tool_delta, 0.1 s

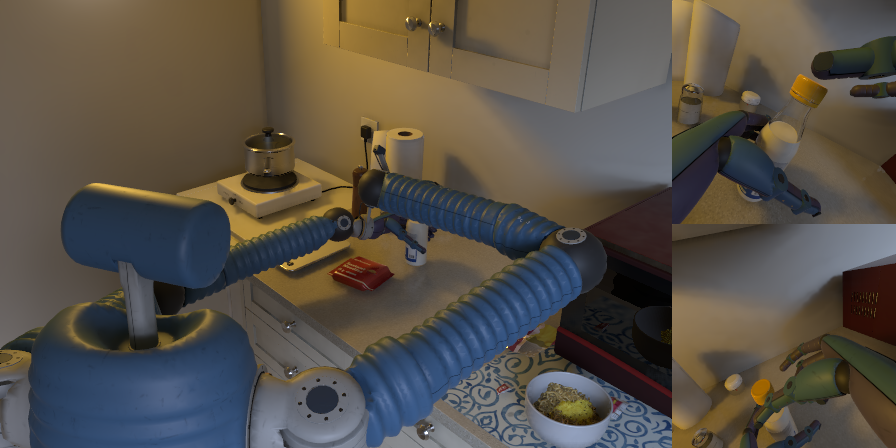R 193 739 1630, 5 53 85, 100 0 -6, 44, tips 15 -1 143, 15 83 142, 7 34 80, -9 31 71. L 221 870 1643, 88 34 -33, -35 0 -94, 87, tips 15 13 143, 23 -90 142, 6 -88 142, -10 -89 137. Camera 951, -1 45 89, 100 1 0

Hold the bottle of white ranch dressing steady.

R500500500500500500499t500500499i500500500m500500501r499500500 L501502502500500500489t500494498i500505500m500505500r500505500
